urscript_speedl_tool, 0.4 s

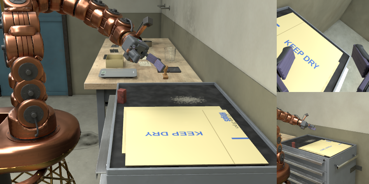R 39 215 839, 44 32 -84, -73 -41 -54, 96. Camera 419, 0 34 94, 100 0 0

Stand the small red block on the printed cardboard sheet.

speedl(in_tool([-0.110, -0.042, -0.117, 0.42, -0.44, -0.05]), a=5)
rq_move(0)
